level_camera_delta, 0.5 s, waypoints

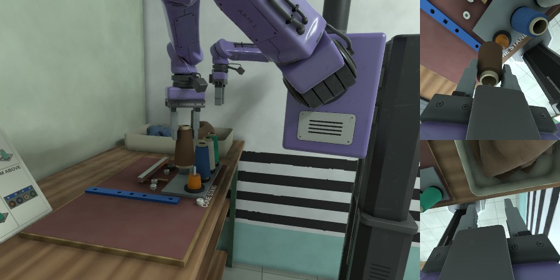R 44 105 1141, 0 100 0, 21 0 98, 50. L -63 151 684, -1 100 -1, 95 1 30, 43. Base. Camera 341, 1 23 97, 100 -3 0

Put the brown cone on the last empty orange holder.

R500500500500500500500 L526495522501500499493 B500500500
